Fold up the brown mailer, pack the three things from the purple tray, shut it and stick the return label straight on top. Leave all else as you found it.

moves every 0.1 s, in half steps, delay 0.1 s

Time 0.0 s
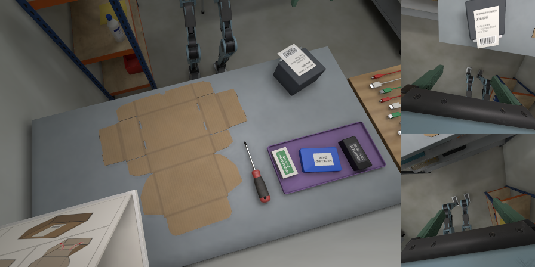C571 R460626413500600499401500483110e387590428 L578627399500600499401499483110e625587459

hold
B502498501
B506494502
B512489504
B519484507
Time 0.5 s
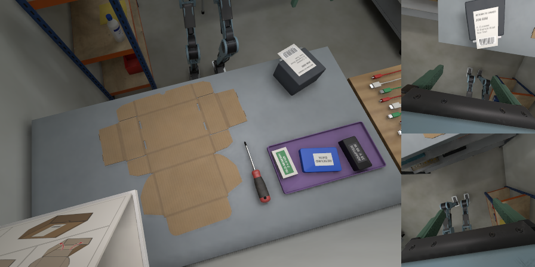C571 R460626412500600499401500483110e386590427 L578627398499600499402499483110e625587459

B525478509
B530474510
B534471511
B536468513
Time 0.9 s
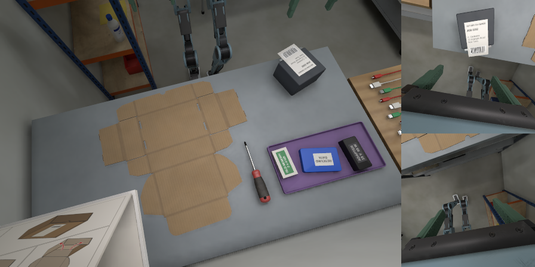C571 R455626397500600499402500480110e381590412 L573627387500600499402499480110e619587450

B538466514
B540465514
B540465513
B538466513
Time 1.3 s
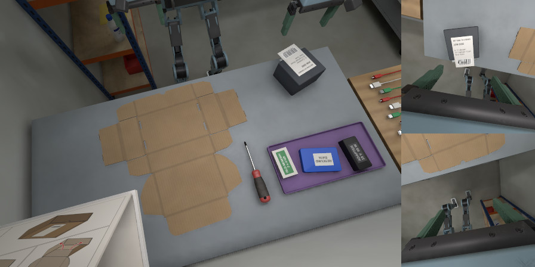C571 R448626376500600499403500476110e374590388 L566627370500600499403499476110e610587436

B536468513
B534471512
B530475511
B525478509
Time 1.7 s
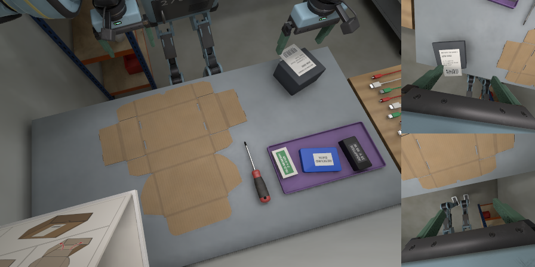C571 R442626356500600499404500472110e368590365 L561627355500600499404500472110e602587421

B519483507
B513488505
B507493502
hold
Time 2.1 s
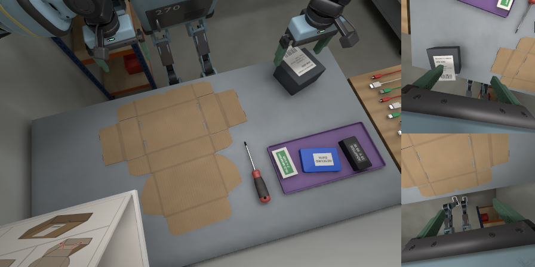C571 R440626346500600499404500470110e365590352 L559627347500600499405500470110e598587414

hold
hold
hold
hold
